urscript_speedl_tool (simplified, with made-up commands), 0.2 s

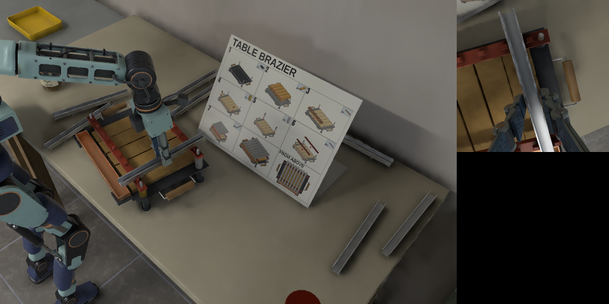R -168 835 784, 7 100 5, 58 0 -81, 26. Base. Camera 963, 0 72 69, 100 -1 0

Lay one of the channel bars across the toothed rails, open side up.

speedl(in_tool([0.000, 0.000, 0.000, 0.00, 0.00, 0.00]), a=5)
rq_move(189)
set_base([0.000, 0.000, 0.00])
